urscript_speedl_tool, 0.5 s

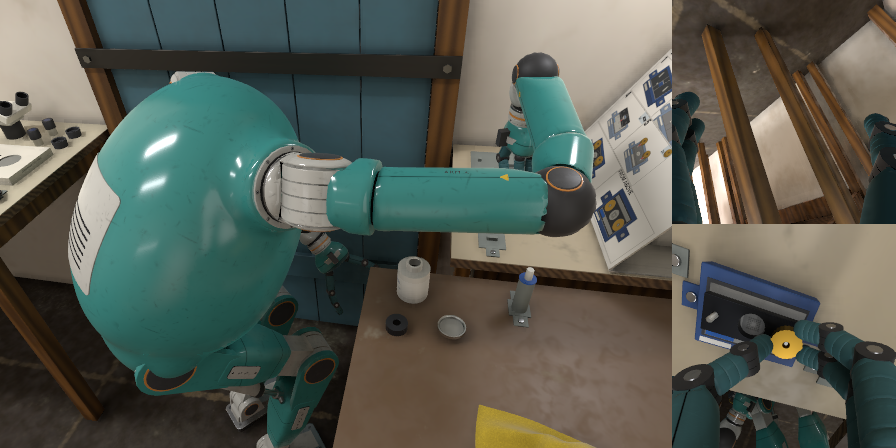R 330 547 785, 0 100 2, 17 2 -98, 16, tips 0 -17 145, 12 16 146, -12 16 146. L 17 896 836, 60 72 -35, 77 -40 50, 126, tips 0 75 145, 12 -74 147, -12 -74 147. Base. Camera 1353, -3 63 78, 100 5 0

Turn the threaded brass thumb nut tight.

speedl(in_tool([0.002, 0.002, 0.000, 0.00, 0.01, 2.20]), a=5) # right
rq_move(253) # right
set_thumb([0.000, 0.000, 0.000]) # right
set_index([0.000, 0.000, 0.000]) # right
set_middle([0.000, 0.000, 0.000]) # right
speedl(in_tool([0.000, 0.000, 0.000, 0.00, 0.00, 0.00]), a=5) # left
rq_move(0) # left
set_thumb([0.000, 0.000, 0.000]) # left
set_index([0.000, 0.000, 0.000]) # left
set_middle([0.000, 0.000, 0.000]) # left
set_base([0.000, 0.000, 0.000])
